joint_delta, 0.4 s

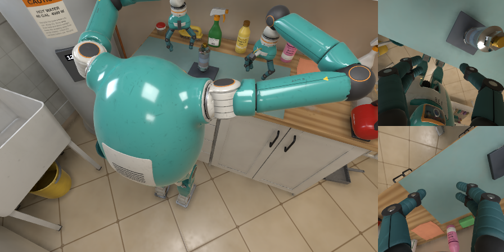R joints 78 98 -51 129 108 -91 -9, 334 -313 1068, 6 2 -100, 48 88 4, 58, tips 0 -38 145, 12 37 147, -12 37 147. L joints 101 44 -58 112 105 -102 -155, 351 40 1096, 1 -1 -100, 38 -92 1, 72, tips 0 45 145, 12 -44 147, -12 -44 147. Torso joints 482. Base. Camera -382 -283 1638, 52 20 -83, 36 -93 -1

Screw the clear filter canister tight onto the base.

R501500501500500499500501t500500500i500501500m500500500 L489544525528520481427501t500500500i500500500m500500500 B500500500
